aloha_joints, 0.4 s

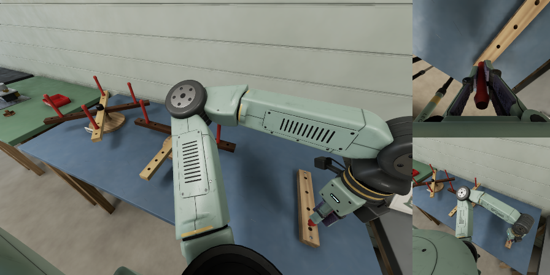R joints -39 109 66 134 60 93 -139, 477 -173 108, 0 0 -100, 63 -77 0, 11. Torso joints 587. Base. Head 23 42. Camera 233 32 503, 68 29 -67, 39 -92 0
[-0.683, 1.911, 1.149, 2.335, 1.042, 1.618, -2.423, 0.09, 0.587, 0.000, 0.000, 0.000, 0.400, 0.735]

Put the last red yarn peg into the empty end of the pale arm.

[-0.960, 1.870, 0.947, 2.356, 0.915, 1.761, -2.403, 0.06, 0.586, 0.000, 0.000, 0.000, 0.400, 0.734]
